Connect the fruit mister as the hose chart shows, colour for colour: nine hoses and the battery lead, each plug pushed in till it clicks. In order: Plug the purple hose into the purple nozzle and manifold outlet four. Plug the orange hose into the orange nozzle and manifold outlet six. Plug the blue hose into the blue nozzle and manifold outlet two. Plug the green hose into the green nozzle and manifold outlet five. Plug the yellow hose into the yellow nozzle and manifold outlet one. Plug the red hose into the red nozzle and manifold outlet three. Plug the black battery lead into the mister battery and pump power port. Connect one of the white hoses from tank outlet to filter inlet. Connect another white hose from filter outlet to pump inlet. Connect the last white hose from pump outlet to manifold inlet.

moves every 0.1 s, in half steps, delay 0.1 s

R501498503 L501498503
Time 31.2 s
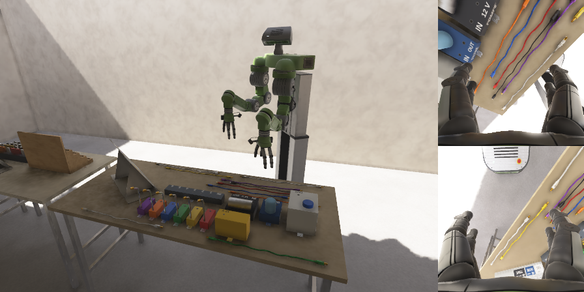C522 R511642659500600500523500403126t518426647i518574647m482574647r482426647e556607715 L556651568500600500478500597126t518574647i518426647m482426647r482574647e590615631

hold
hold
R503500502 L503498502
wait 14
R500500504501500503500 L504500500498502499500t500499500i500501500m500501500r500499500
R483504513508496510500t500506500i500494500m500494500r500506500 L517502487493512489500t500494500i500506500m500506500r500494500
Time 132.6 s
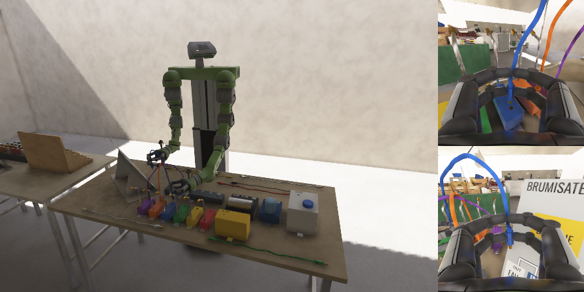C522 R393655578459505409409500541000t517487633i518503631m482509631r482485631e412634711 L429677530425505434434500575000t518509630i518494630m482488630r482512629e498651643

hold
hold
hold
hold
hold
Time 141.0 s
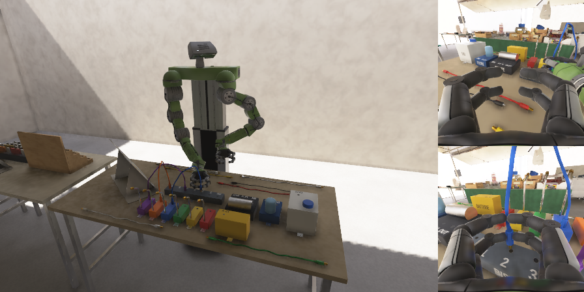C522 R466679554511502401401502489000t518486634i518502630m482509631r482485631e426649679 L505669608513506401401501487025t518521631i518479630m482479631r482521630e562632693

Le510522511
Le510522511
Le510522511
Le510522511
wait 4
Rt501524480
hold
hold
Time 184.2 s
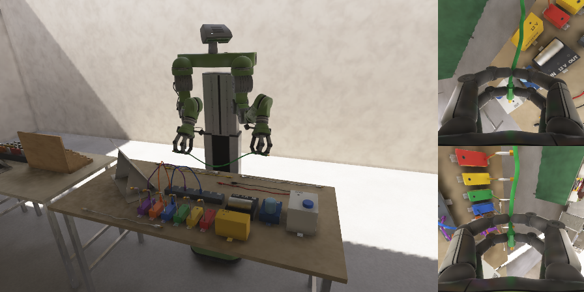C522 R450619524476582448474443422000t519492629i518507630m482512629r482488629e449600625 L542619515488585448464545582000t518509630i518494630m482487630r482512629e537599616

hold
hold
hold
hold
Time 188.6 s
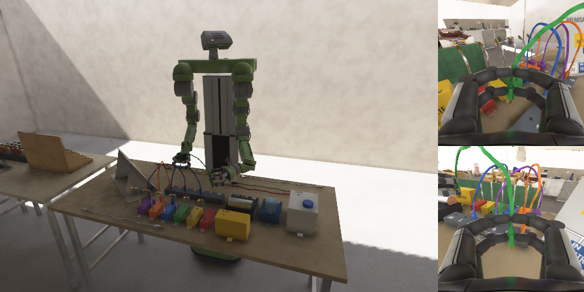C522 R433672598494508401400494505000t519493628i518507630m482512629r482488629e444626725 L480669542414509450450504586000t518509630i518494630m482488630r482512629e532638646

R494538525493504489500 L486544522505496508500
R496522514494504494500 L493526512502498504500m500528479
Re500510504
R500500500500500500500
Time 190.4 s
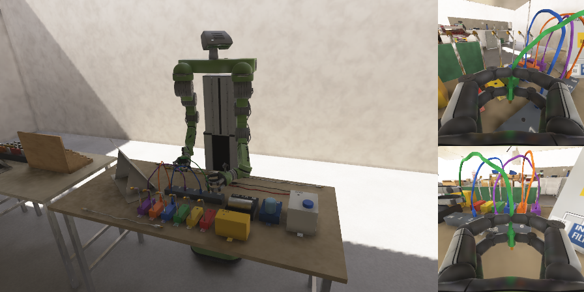C522 R432677599492505400400500508000t519493628i518507630m482512629r482488629e441629723 L474673540415507448448500585000t518509630i518494630m482488630r482512630e532640644

R502500473 L436474428
R503500472 L422474420500500500500
R502500473 L416486430
R503500476501500498500 L420506458
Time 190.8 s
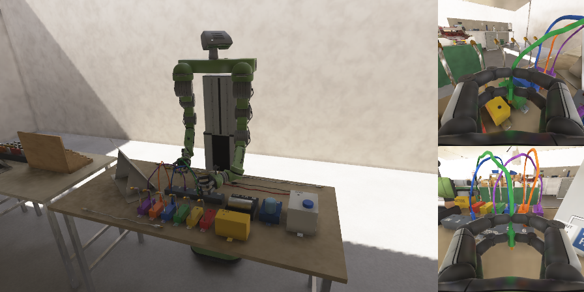C522 R433677593492505400400500508000t519493628i518507630m482512629r482488629e438631720 L461668526415507448448500586000t518509630i518494630m482488630r482512630e530640632

R503498480 L432526489i500527477
R503496488 L447538510
R503498495 L464542518
L477536512
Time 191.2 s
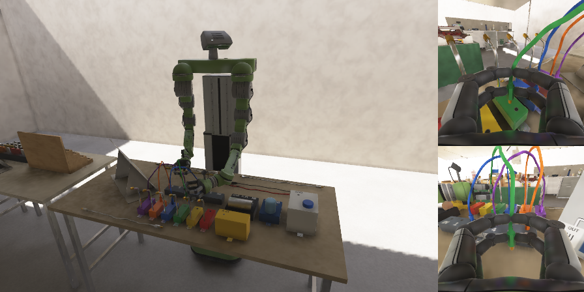C522 R433677589492505400400500508000t519493628i518507630m482512629r482488629e437633717 L447675524415507448448500586000t518509630i518494630m482488630r482512630e525640623

L487524502
hold
hold
hold
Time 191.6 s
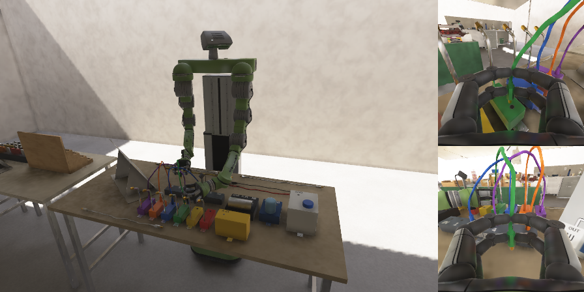C522 R433677589492505400400500508000t519493628i518507630m482512629r482488629e437633717 L446679524415507448448500585000t518509630i518494630m482488630r482512630e524641621

hold
hold
hold
L501498503
R501498503
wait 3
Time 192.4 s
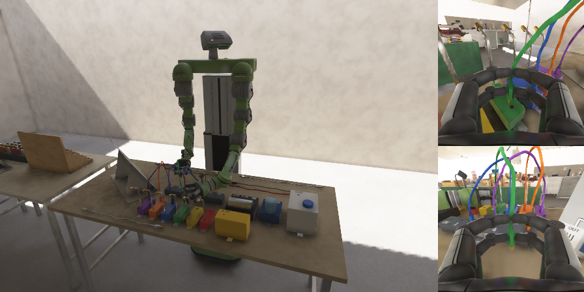C522 R433677589492505400400500508000t519493628i518507630m482512629r482488629e437632717 L446678525415507448448500585000t518509630i518494630m482488630r482512630e524641622

L501502503
L499508506501500503500
L496512507
L498512503500500500500
L501514503
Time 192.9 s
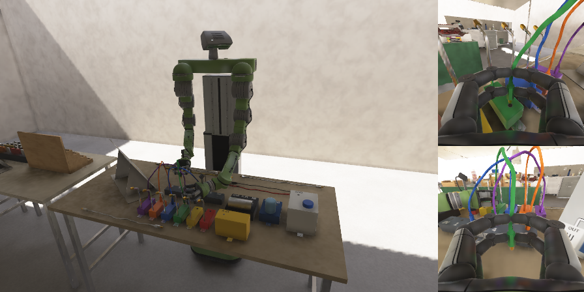C522 R433677589492505400400500508000t519493628i518507630m482512629r482488629e437632717 L445680525415506448448500585000t518509630i518494630m482488630r482512630e524641621

L502514501
L502512501
L502512501
L502514501
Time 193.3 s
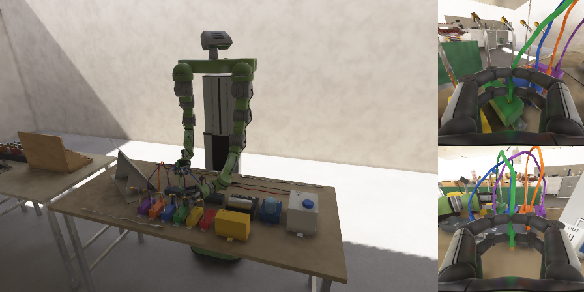C522 R433677589492505400400500508000t519493628i518507630m482512629r482488629e437632717 L445683525415507448448500585000t518508630i518494630m482488630r482512630e523641620

L501516503
L501518503r500473480
L501518503
L502520504
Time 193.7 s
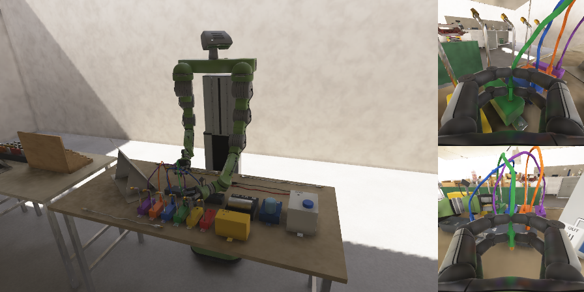C522 R433677590492505400400500508000t519493628i518507630m482512629r482488629e437632717 L445684525415506448448500585000t518508630i518494630m482488630r482512630e523641619

L502522504
L502524504
L502524504
L502526504
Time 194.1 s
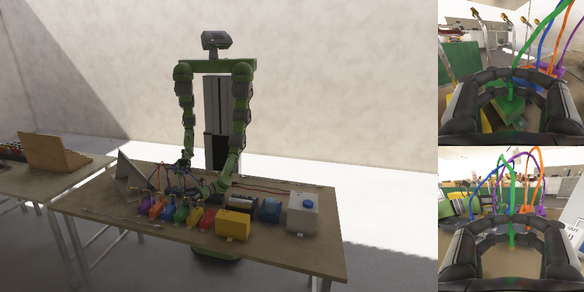C522 R433677590492505400400500508000t519493628i518507630m482512629r482488629e437632717 L445685525415506448448500585000t518508630i518494630m482488630r482512630e523641618

hold
L502526504
hold
hold
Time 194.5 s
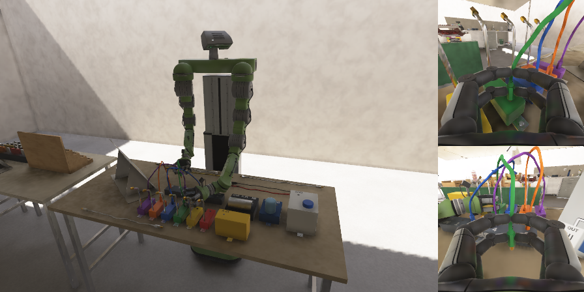C522 R433677590492505400400500508000t519493628i518507630m482512629r482488629e437632717 L445685525415506448448501586000t518508630i518494630m482488630r482512630e522641617

L502528504502500497500
L501530505500500496500
R499502495500500500500 L503530507
R499502495 L504532505504500500500
L504532505506500501500
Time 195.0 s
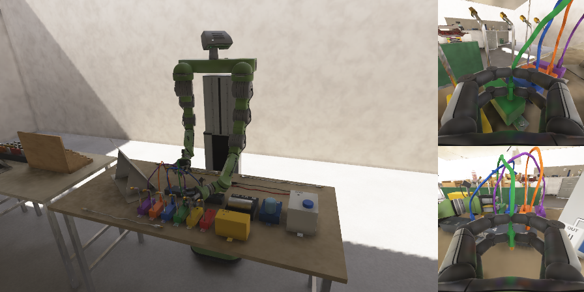C522 R433677590492505400400500508000t519493628i518507630m482512629r482488629e437633717 L445685525415506448448502585000t518508630i518494630m482488630r482512630e522641617

L503534507508500502500
hold
L503534507504500498500
L503534507502500497500
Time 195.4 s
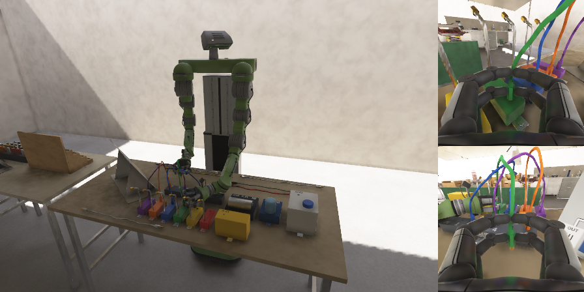C522 R434677590492505400400500508000t519493628i518507630m482512629r482488629e437633717 L445686525415506448448499585000t518508630i518494630m482488630r482512630e522641617

hold
L503528507
L503530507
hold
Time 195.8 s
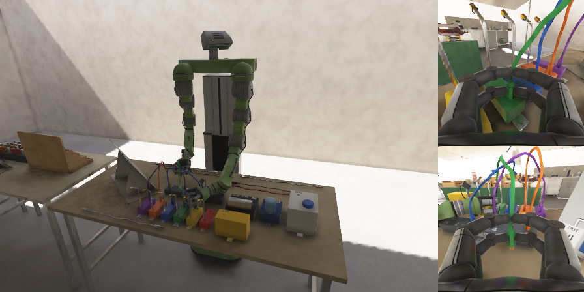C522 R433677590492505400400500508000t519493628i518507630m482512629r482488629e437633717 L445686525415506448448500586000t518508630i518494630m482488630r482512630e522641617

L503532507
hold
hold
L503528507505500496500t500483487i500524480m500525481r500475482
L503522507506500494500t500493494i500512491m500515491r500486492
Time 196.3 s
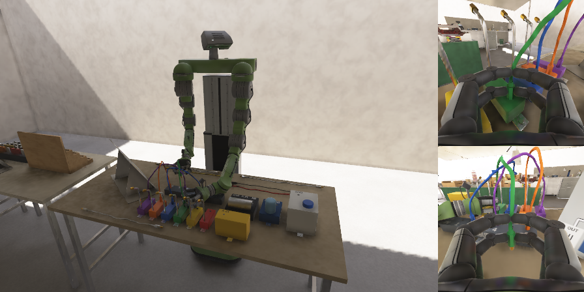C522 R433677590492505400400500508000t519493628i518507630m482512629r482488629e437633717 L445686525415506448448500586000t518508630i518494630m482488630r482512630e522641617

L503520507t500504499i500496499m500501499r500499499
R499500497 L503518507t501507500i500489500m500495500r500504500
R501494498500502500500 L508502510t501508501i500488501r500505501
R501486498498504499500 L514470511i500489501m500496500r500505501
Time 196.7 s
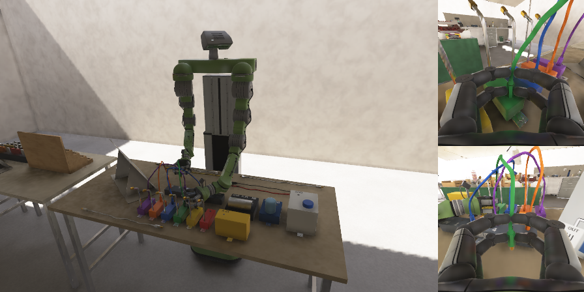C522 R433677590492505400400500508000t519493628i518507630m482512629r482488629e436632717 L446689526415510448448500585010t518514630i518488630m482485630r482514630e523642620

R502480501498504499500 L531446519t500502501i500497501r500502501
R501476503497506501500 L545444530t500499500m500500501
R502470501497508501500 L564460541i500502500m500501500
R504472498498510499500 L577480547m500501500
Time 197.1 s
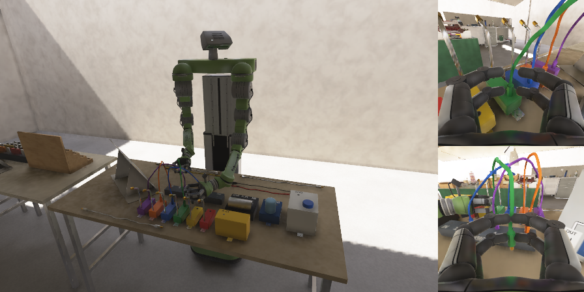C522 R433673589489504401401501511000t519493628i518507630m482512629r482488629e432631717 L451680529415510448448500585019t519517631i518482631m482483630r482517631e527642628

R502476492498510499500 L583494548
R503486488500510500500 L582496538500498500500t500503500i500498500m500497500r500503500
R504498482500510500500 L573498507510490495500t500505500i500496500m500496500r500506500
R506510475498510499500 L562500475522482487500m500496500
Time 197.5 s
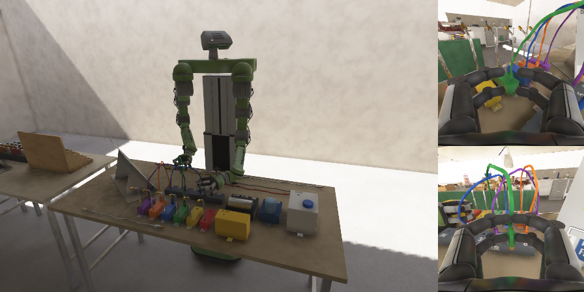C522 R434669587482503402402501518000t519493628i518507630m482512629r482488629e423631713 L469677539416511447447499585020t519518631i518482631m482482631r482517631e532641643

R503516469498510499500 L539500440530472478500r500503500
R500514462498508499500 L521502419531462472500
R496512460 L515504411518452474500
R493510461 L516510423503446480500
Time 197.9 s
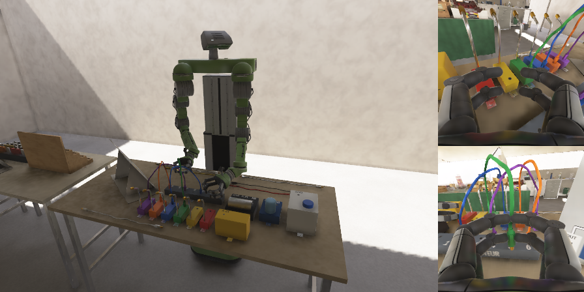C522 R434671582477502403403502524000t519493628i518507630m482512629r482488629e424634706 L477678528429532437432493573026t519521631i518479631m482479631r482522631e532637640

R491508464 L520520475485448491500
R491506469 L525526532472452499500
R492506471 L538516577466456505500
R494510475 L549502600469460509500
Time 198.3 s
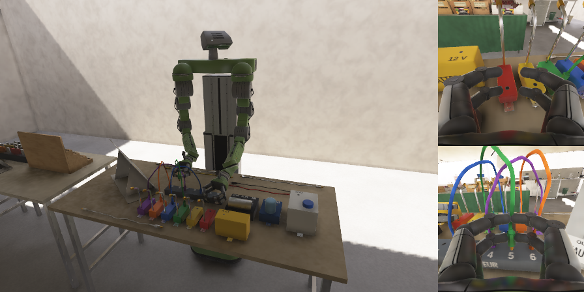C522 R432673573476502403403502524000t519493628i518507630m482512629r482488629e430638701 L482681520458531415411502545026t519521631i518479631m482480631r482522631e532636642

R496512476 L556494611472470511500
R496514479 L558492613477480512500
R496514484 L556496609484490507500
R497514486 L551498601
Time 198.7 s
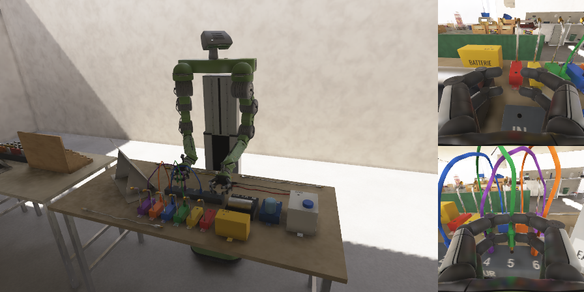C522 R431676568476502403403502524000t519493628i518507630m482512629r482488629e433640696 L495680544477510403403502523026t519521631i518479631m482479631r482522631e546637665

R496512491 L543500587
R497510493 L537500574
R498512496 L530502558
R499508495 L522502544
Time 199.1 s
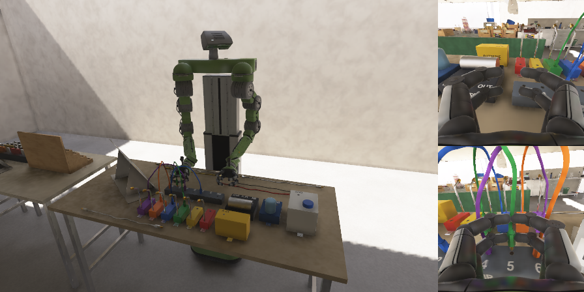C522 R431678566476502403403502524000t519493628i518507630m482512629r482488629e434642694 L504679561478509403403502522026t519521631i518479631m482479631r482522631e556631675

L512500523
L504502509
hold
hold
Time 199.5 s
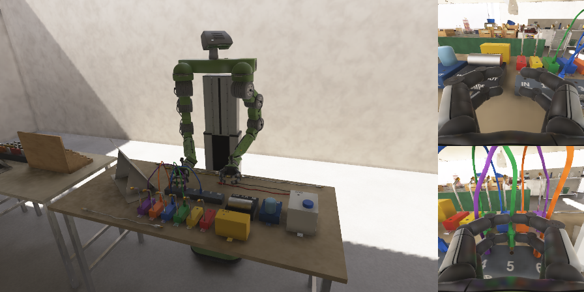C522 R430679565476502403403502524000t519493628i518507630m482512629r482488629e434642693 L506680565478508403403502522026t519521631i518479631m482479631r482522631e558630676

R500500500
hold
hold
R500502500 L498502499
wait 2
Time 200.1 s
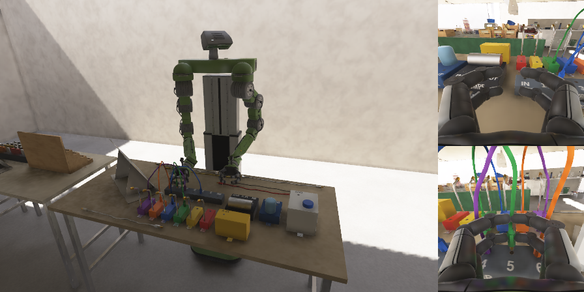C522 R430679565476502403403502524000t519493628i518507630m482512629r482488629e434642693 L505680565478508403403502522026t519521631i518479631m482479631r482522631e558631675

hold
R499502497
R500508496
R502514497
R501516498
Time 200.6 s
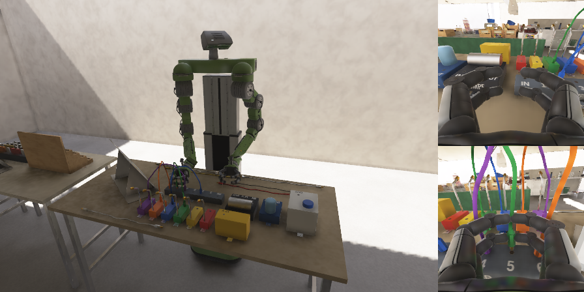C522 R431681565476502403403502524000t519493628i518507630m482512629r482488629e434642692 L505680565478508403403502522026t519521631i518479631m482479631r482522631e558630675

R499516502
R499514502
R499518502502500501500
R497522501
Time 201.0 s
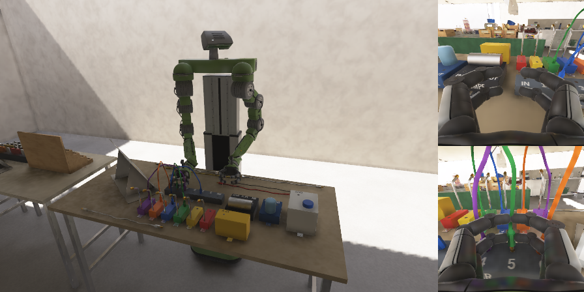C522 R431682564476501403403502524000t519493628i518507630m482512629r482488629e434643691 L506680566478508403403502522026t519521631i518479631m482479631r482522631e558630675

R496524502
R498526503
R498528503
R496528502503500499500
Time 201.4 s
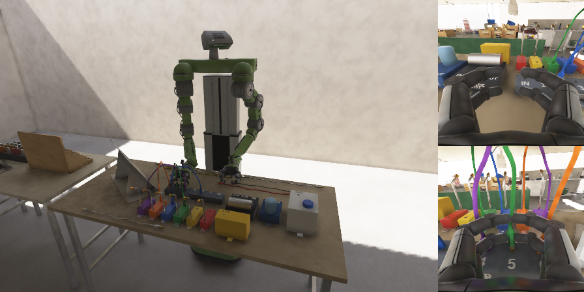C522 R431682564476501403403502524000t519493628i518507630m482512629r482488629e434643690 L506680566478508403403502522026t519521631i518479631m482479631r482522631e558631675

L498500496
hold
R498528503503500499500
R498526503
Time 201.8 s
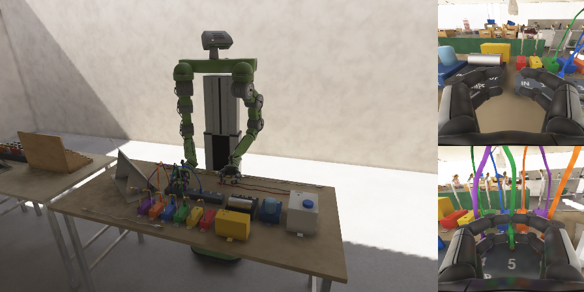C522 R431682564475501403403502525000t519493628i518507630m482512629r482488629e434643690 L506680566478508403403502522026t519521631i518479631m482479631r482522631e558631675

hold
hold
R497502501
R498498503
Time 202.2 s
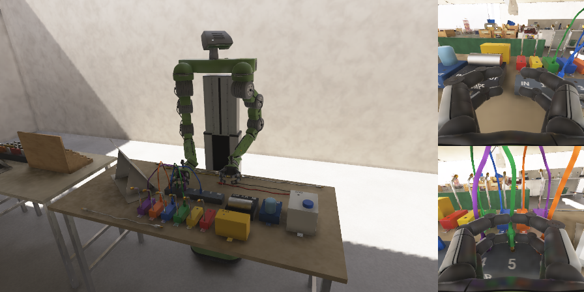C522 R431682564475503403403502525000t519493628i518507630m482512629r482488629e434643691 L506680566478508403403502522026t519521631i518479631m482479631r482522631e558631675

R499488502
R499480502
R499480502
hold
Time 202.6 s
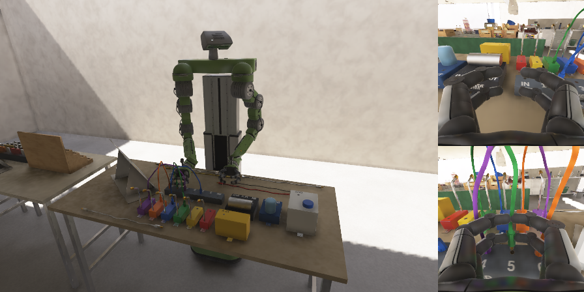C522 R431679564475503403403502525000t519493628i518507630m482512629r482488629e434642692 L505680565478508403403502522026t519521631i518479631m482479631r482522631e558630675

hold
hold
hold
R500502500
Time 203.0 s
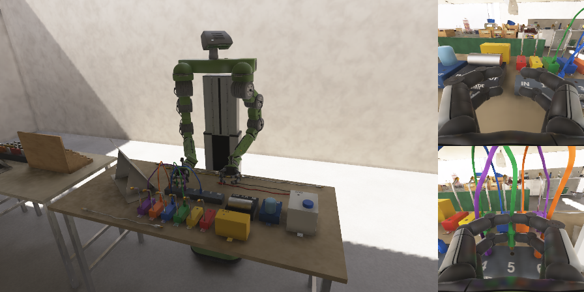C522 R431679565475503403403502525000t519493628i518507630m482512629r482488629e434642693 L506680565478508403403502522026t519521631i518479631m482479631r482522631e558630675

R500514500
R500526500501500498500
R500526500
R500520500
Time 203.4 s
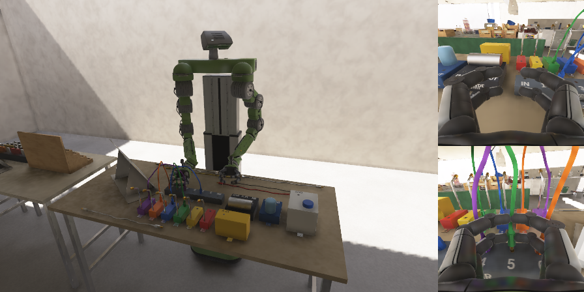C522 R431682564475503403403503525000t519493628i518507630m482512629r482488629e434643691 L506680565478508403403502522026t519521631i518479631m482479631r482522631e558630675

R499522502
R499524502504500500500
R499526502
R498528503507498500500
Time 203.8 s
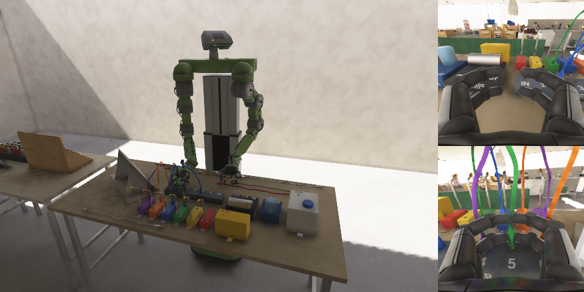C522 R431682564475503403403502525000t519493628i518507630m482512629r482488629e434643690 L506680566478508403403502522026t519521631i518479631m482479631r482522631e558630675

R498528503507498500500
R498528503507498500500
R497526505507498500500
R497526505507498500500
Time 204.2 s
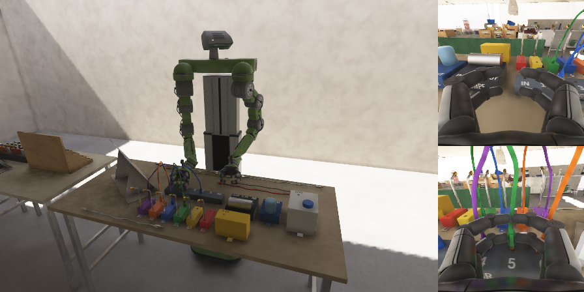C522 R431682564476506403403502524000t519493628i518507630m482512629r482488629e434642691 L506680566478508403403502522026t519521631i518479631m482479631r482522631e558630675

R497526505507498500500
R498528508507500500500
R498528508507500500500
R498526508507498500500
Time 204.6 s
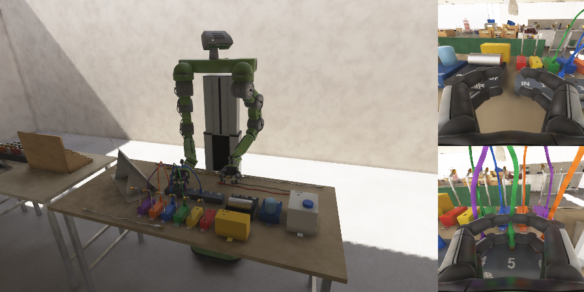C522 R431683564476508403403502524000t519493628i518507630m482512629r482488629e434642691 L506680566478508403403502522026t519521631i518479631m482479631r482522631e558630675

hold
hold
R498526508504500500500
R498524508
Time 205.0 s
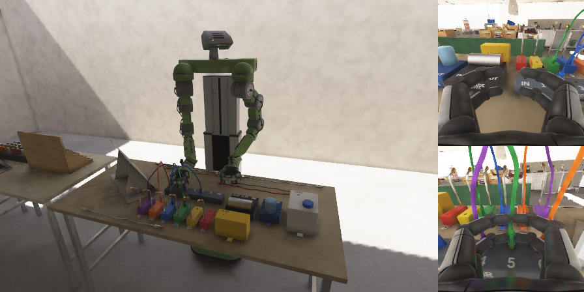C522 R431683564476509403403502524000t519493628i518507630m482512629r482488629e434642692 L506680566478508403403502522026t519521631i518479631m482479631r482522631e558630675

R498522508
R499518506
R499514506
R499512506
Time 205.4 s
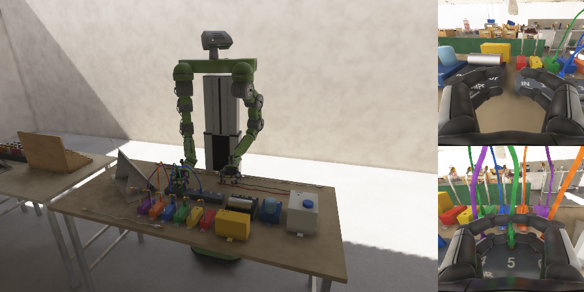C522 R431682564476510403403501524000t519493628i518507630m482512629r482488630e434641692 L506680566478508403403502522026t519521631i518479631m482479631r482522631e558630675

R497510505r500527480
R497508505
R499506506
R500504504
